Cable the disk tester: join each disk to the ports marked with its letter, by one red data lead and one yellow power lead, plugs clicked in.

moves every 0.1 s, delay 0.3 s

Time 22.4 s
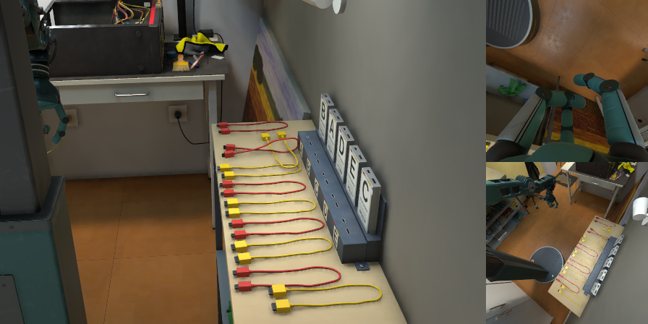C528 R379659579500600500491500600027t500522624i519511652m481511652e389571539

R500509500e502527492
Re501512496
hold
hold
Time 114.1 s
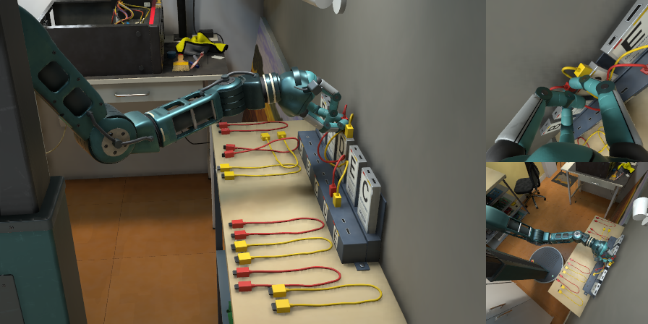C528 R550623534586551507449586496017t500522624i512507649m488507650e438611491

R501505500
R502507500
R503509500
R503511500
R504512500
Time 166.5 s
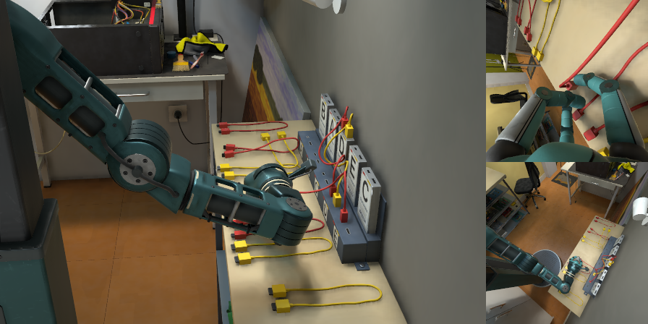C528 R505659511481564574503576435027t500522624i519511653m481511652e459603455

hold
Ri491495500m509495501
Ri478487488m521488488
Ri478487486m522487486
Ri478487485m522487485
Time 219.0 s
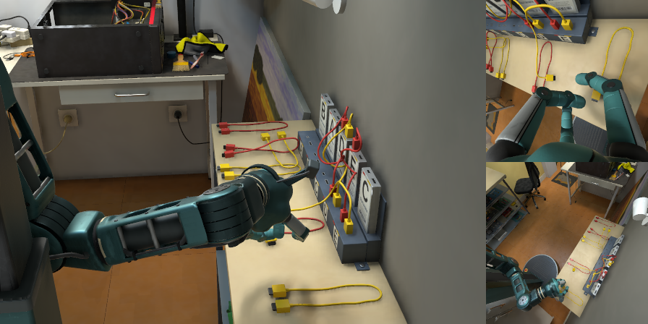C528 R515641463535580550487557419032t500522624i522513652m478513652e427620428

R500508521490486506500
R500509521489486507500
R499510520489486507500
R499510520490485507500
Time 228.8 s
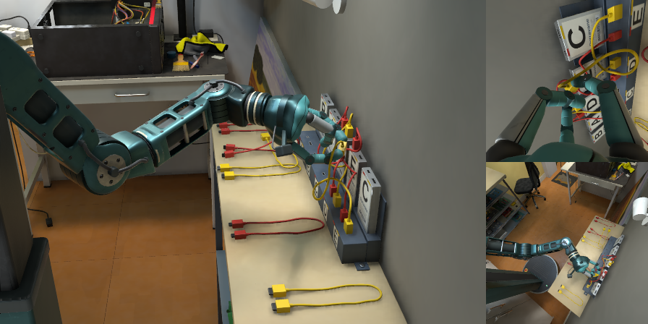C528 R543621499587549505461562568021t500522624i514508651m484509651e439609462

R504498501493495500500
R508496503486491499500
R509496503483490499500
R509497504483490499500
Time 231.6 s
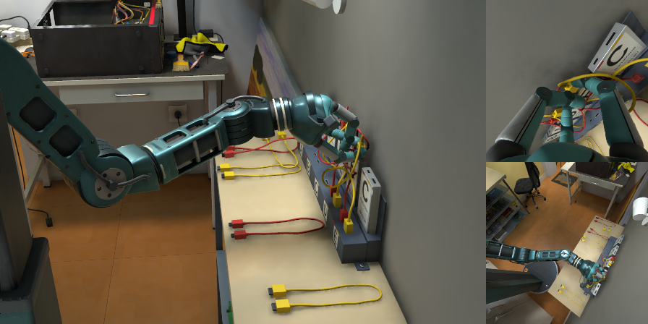C528 R553622502586550514449586507021t500522624i514508651m484509651e441611456

R502509500502500501500
R502511500502500501500
R503512500
R504514500
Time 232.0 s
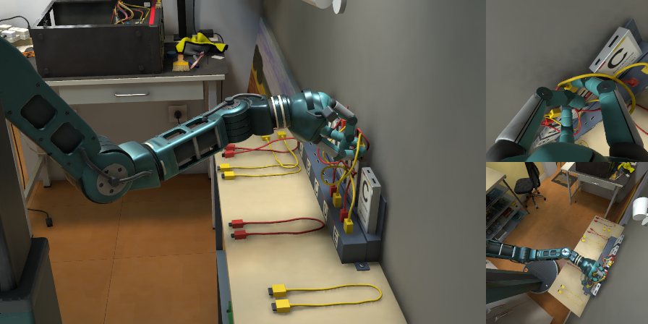C528 R552622503586550509450587499021t500522625i514508651m484509651e442610457

R504513501
hold
R502511500
R500511500
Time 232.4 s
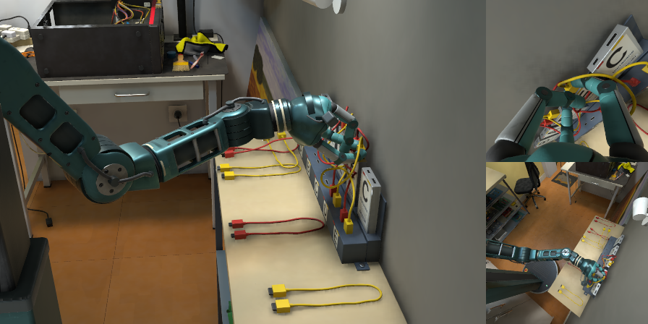C528 R553623503586549510450587500021t500522624i514508650m484509651e442610457

hold
hold
R502511500
R504511501
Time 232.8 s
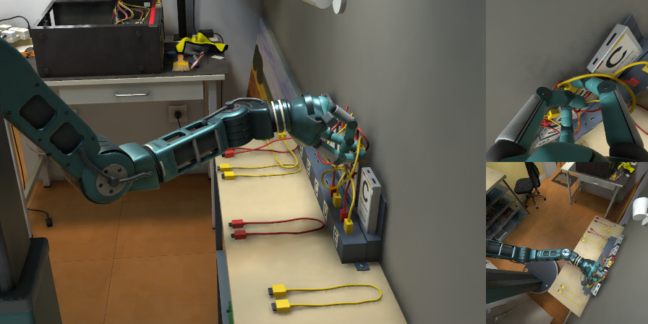C528 R553623503586549510450587500021t500522624i514508650m484509651e442610457

hold
hold
R503511501
R501511500
R501509500
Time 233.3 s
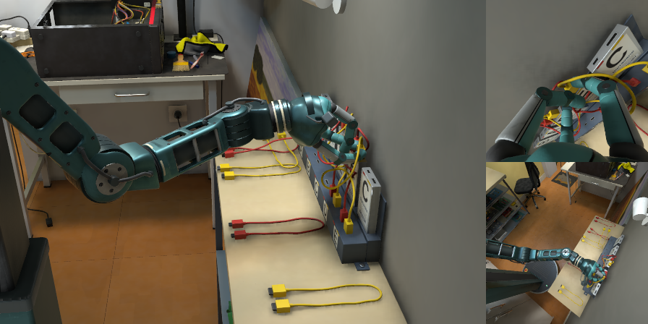C528 R553623503586549510450587500021t500522625i514508650m484509651e442609457

R501506501
R501503500
R501501500
hold
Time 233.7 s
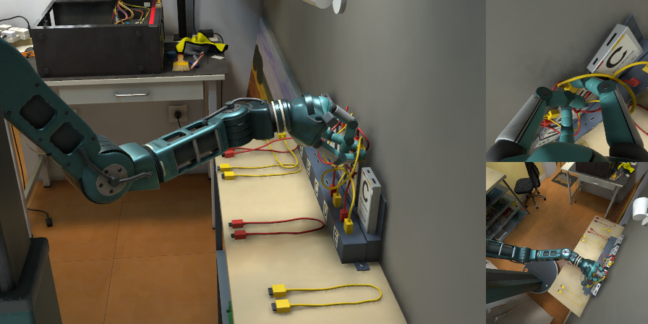C528 R553623503586549510450587500021t500522624i514508650m484509651e442610457

hold
Ri497498497m503498498
Ri511507498m493504500
Rm491505499
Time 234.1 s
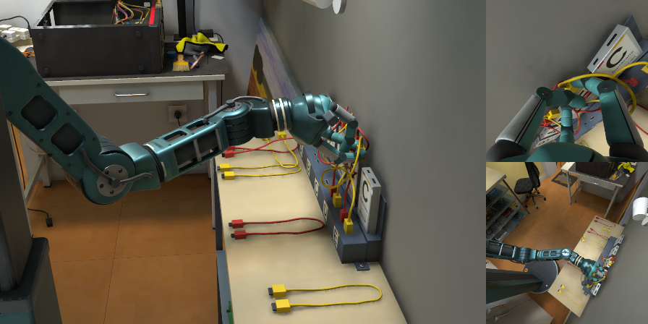C528 R553623503586550510449586500021t500522625i514508650m484509651e442610457

Ri511506497m489506500
Ri505503501m489506502
Ri500500502m490506504
Ri497498503m495503505
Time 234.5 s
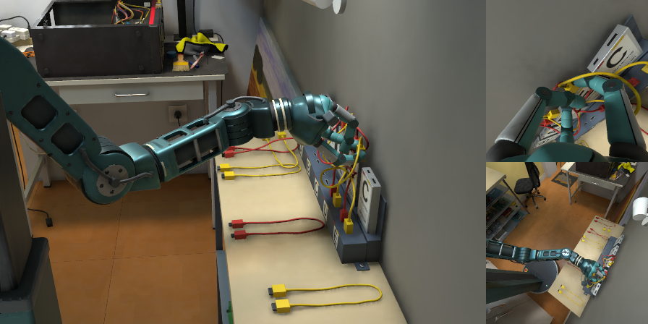C528 R553623503586550510449586500028t500522624i521512648m482510650e442610457

Rm501500504
Rm505497503
Rm506497503
Rm505497502
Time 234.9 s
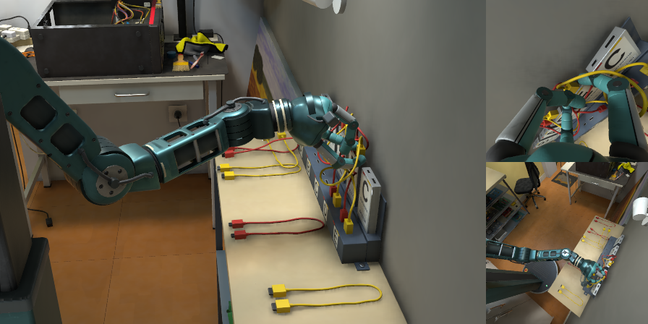C528 R553623502586550510449586500034t500522624i524514650m478513650e442610457

Rm502499500
Rm499501497
R501499499m492505498
R496497499m489506498
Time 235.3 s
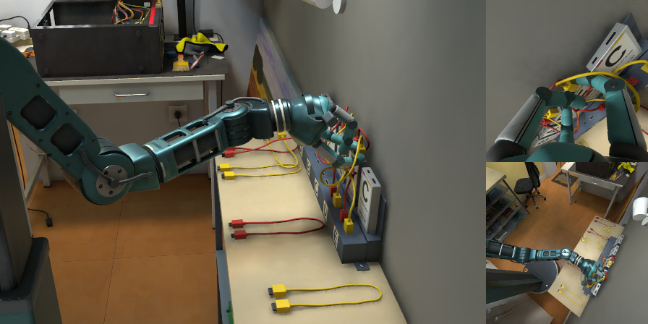C528 R552624503586551510449586500028t500522625i522513650m484509654e442610457

R489495498501500501500m489506497
R477492494501500504500
R467489488502500507500m501500500
R461489482504500511500i500500501m506496502
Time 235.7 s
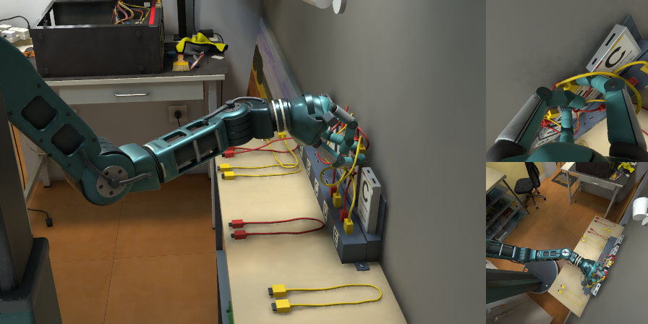C528 R552623502586551510449586500031t500522624i522513650m479512651e441610457

R459491478504500514500i500500502m508496503
R458495475504500516500
R459497474504500516500
R462498474504500516500m502499500
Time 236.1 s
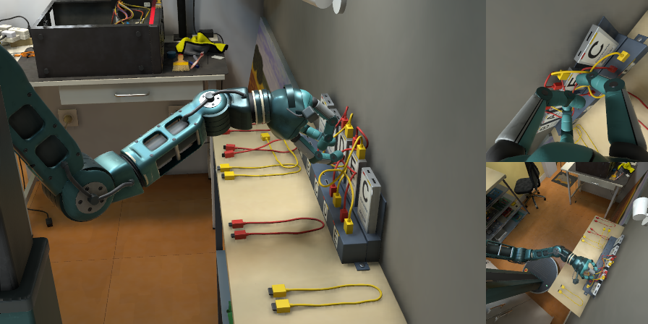C528 R540620498580558512441581503034t500522625i522513651m475514650e433615451

R465499474505500516500
R471499477505501516500
R478499482504501516500
R486499489503500514500
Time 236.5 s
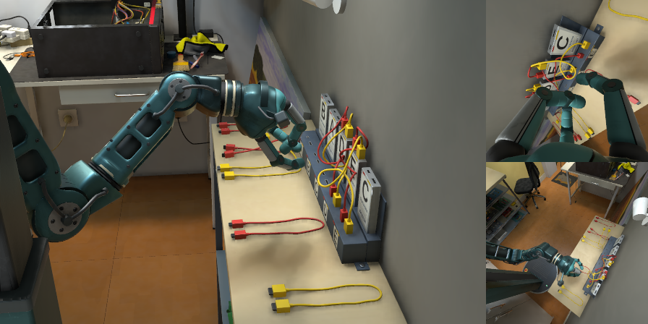C528 R522618488566573517425565508030t500522624i522513652m480511652e425619444

R492500494503500511500
R496500497
hold
hold
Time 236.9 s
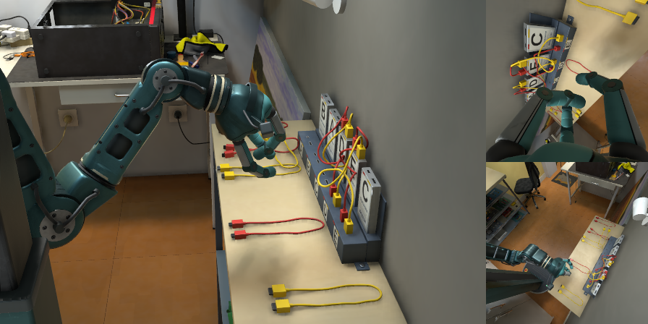C528 R511618481549584522413547512030t500522625i522513652m481511652e425619442

hold
B499500500
B490500500
B475500500
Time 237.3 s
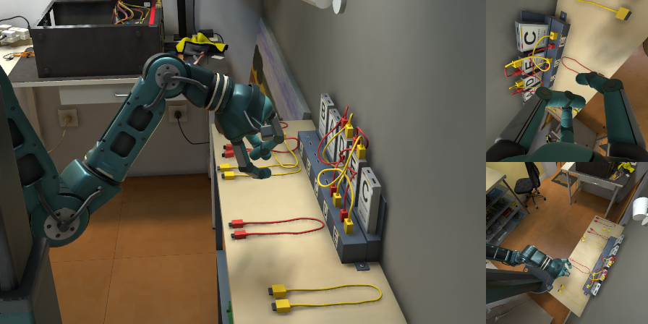C528 R510618480545586524410543512030t500522624i522513652m481511652e426619442

B461500500
B453500500
B454500500
B464500500
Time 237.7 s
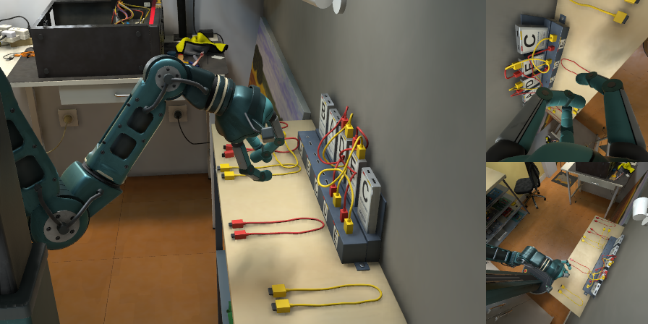C528 R510618477545587523411543512030t500522624i522513652m481511652e427619438

B481500500
hold
hold
hold
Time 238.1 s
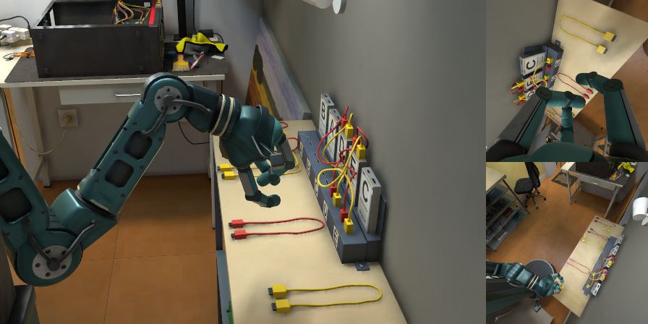C528 R513618456544586524410543513030t500522625i522513652m481511652e429619420

hold
hold
hold
hold
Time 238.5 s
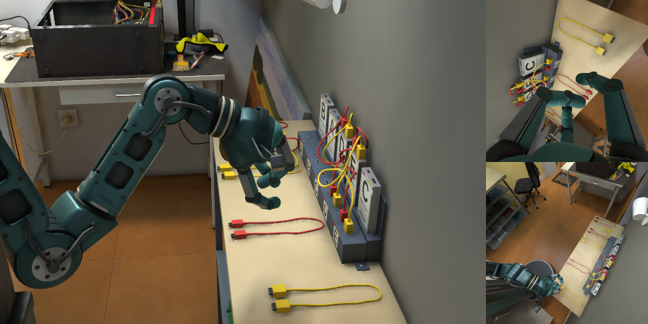C528 R512618457545586523411543512030t500522624i522513652m481511652e429619419

hold
hold
hold
R500501499
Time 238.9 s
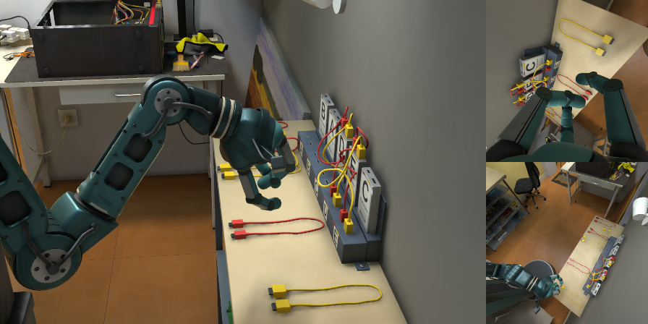C528 R513618456545586523410543513030t500522625i522513652m481511652e429619419

R500506500e500507500
R500515501e500515500
R500522500e499521499
R500524500e498522499
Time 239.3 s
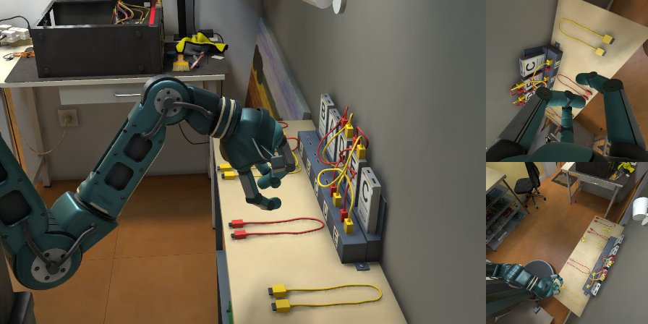C528 R513618456545586523411543513030t500522624i522513652m481511652e429619419

R500522500e499522500
R500516500e502520502
R500507500
hold
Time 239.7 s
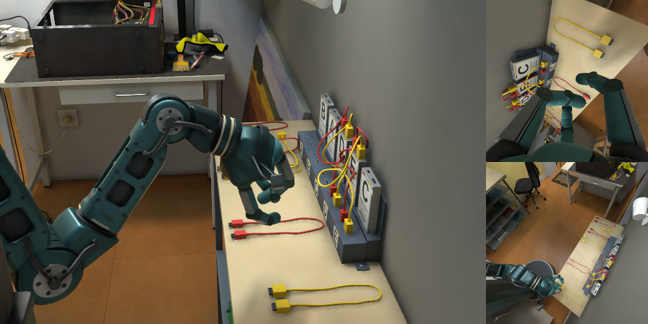C528 R513626456545586523410543513030t500522625i522513652m481511652e428626418

hold
hold
hold
R501502500499499504500
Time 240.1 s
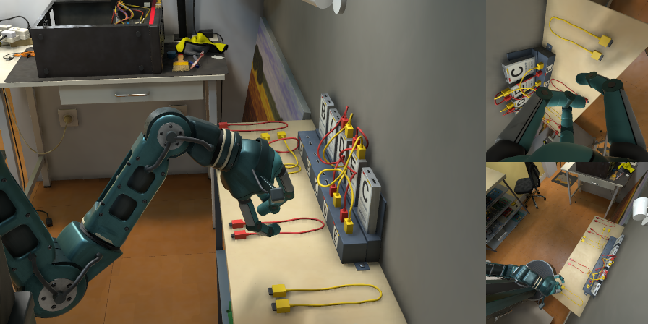C528 R513630456545586523411543513030t500522624i522513652m481511652e429632419

R503505499498498509500
R506509498496497513500
R509513497495496515500
R510516496495496516500
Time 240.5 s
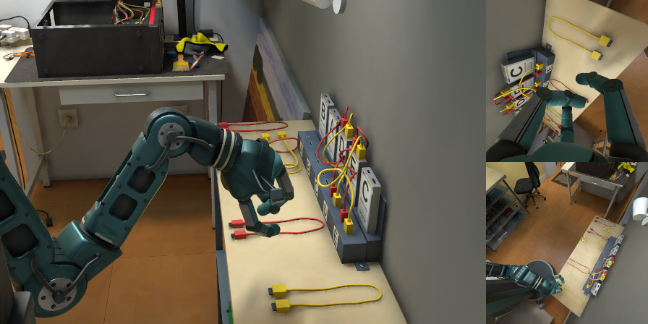C528 R513631456543587523410541512030t500522624i522513652m481511652e430631419

R510517495496496516500
R510517495496496516500
R510518496495495517500
R509519497495495517500
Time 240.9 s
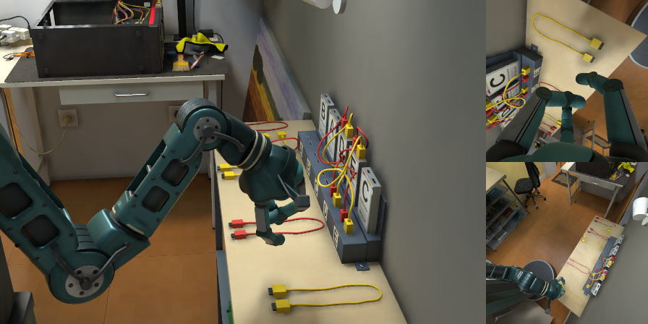C528 R515636455522596519403522505030t500522625i522513652m481511652e440627422

R508519497495496516500
R506520498495496516500
R506520499496496516500
R505520499496496516500
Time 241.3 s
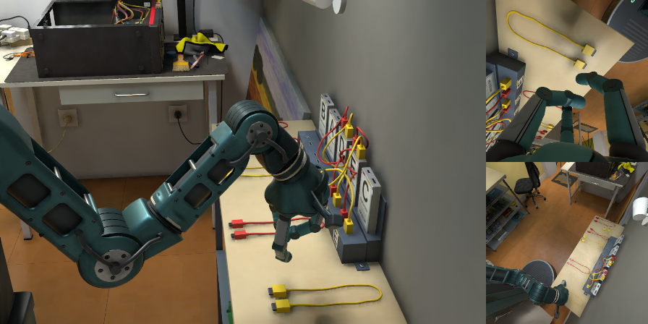C528 R519644453497599514400497498030t500522624i522513652m481511652e451622424

R504519499495496516500
R503517501495496516500
R502514501496496515500
R501509501497497511500
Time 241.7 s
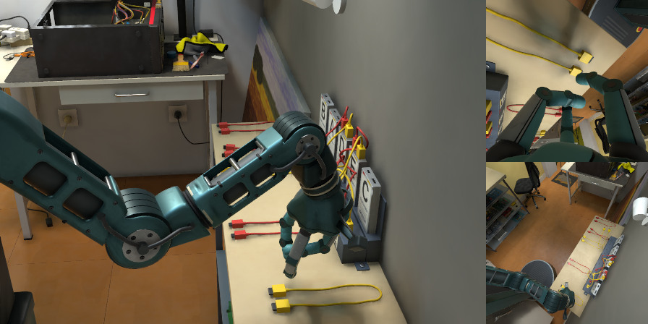C528 R520653452472596506404473493030t500522625i522513652m481511652e461615426

R500505500498498506500
R500503500499499502500
hold
hold
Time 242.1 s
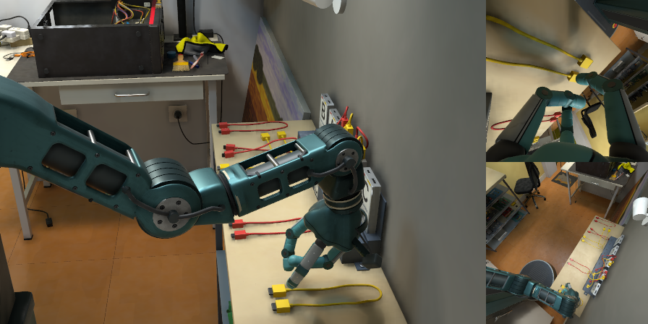C528 R521658452452588499413452490030t500522624i522513652m481511652e471604429

hold
Rm497502501
hold
hold
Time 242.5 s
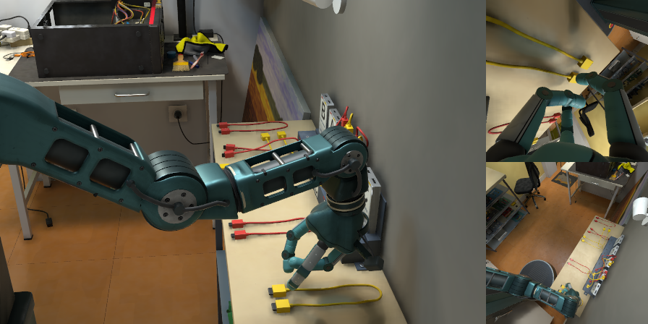C528 R521659452451587498414451490030t500522625i522513652m481511652e472603429

Rm499501500
hold
hold
hold
hold
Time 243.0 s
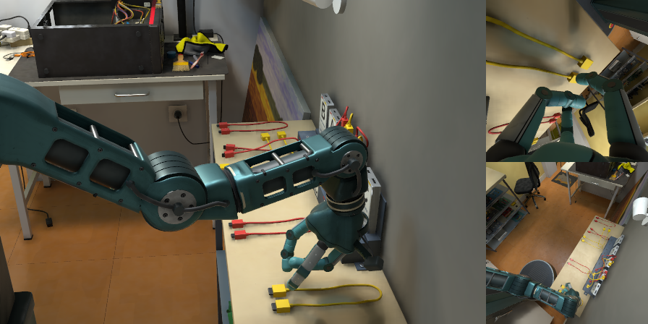C528 R521659452451587498414451490032t500522625i522513652m478513653e472603429

hold
R500506500499501501500
R500513500
R500514500499500500500
R500511500
R500506502
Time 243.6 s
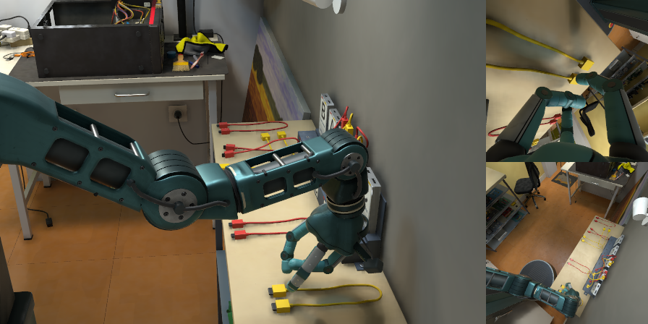C528 R521661452450586497414450491032t500522624i522513652m478513653e472602429

R501503504
R501500507
R500500509
R499500512
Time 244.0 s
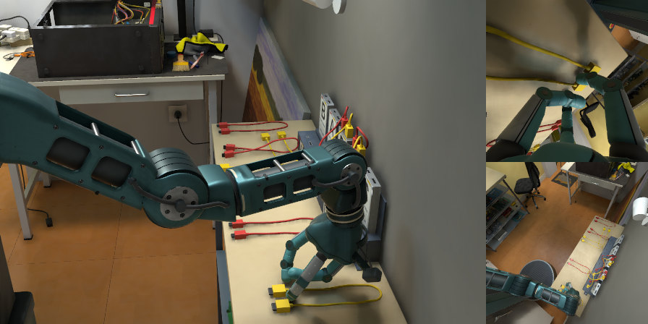C528 R521665452450587497414450491032t500522624i522513652m478513653e473602430

R498500512
R499498507
R500496500
R500492496
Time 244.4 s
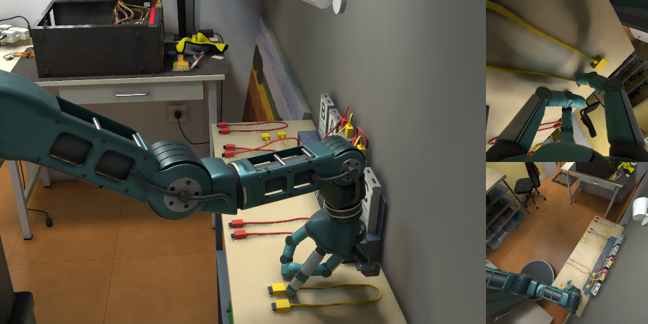C528 R521665456450587497414450491032t500522625i522513652m478513653e473600432

R497489494
R493489494
R490491494
R491493496
